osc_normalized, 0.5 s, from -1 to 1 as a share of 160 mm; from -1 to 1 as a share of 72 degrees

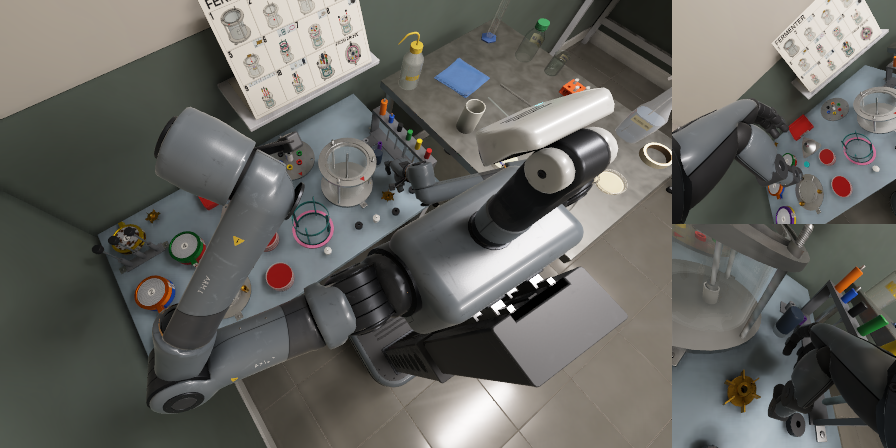R 438 -191 34, 1 0 -100, 97 -25 1, 29, tips 17 15 108, 27 78 109, 6 44 75, -13 40 66. L 332 299 606, 0 0 -100, -100 0 0, 59, tips 17 -9 124, 27 -84 125, 6 -85 125, -16 -86 121. Base. Camera 9 293 1043, 35 -19 -92, -51 -86 -2

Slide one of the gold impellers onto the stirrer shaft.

[-0.201, 0.157, 0.064, -0.004, -0.003, 0.289, 0.38, 0.000, 0.000, 0.000, 0.000, 0.000, 0.000, 0.000, 0.000, 0.000, 0.000, 0.000, 0.000, 0.000, 0.000, 0.000, 0.000, 0.000, 0.000, -0.25, 0.000, 0.000, 0.000, 0.000, 0.000, 0.000, 0.000, 0.000, 0.000, 0.000, 0.000, 0.000, 0.000, 0.000, 0.000]
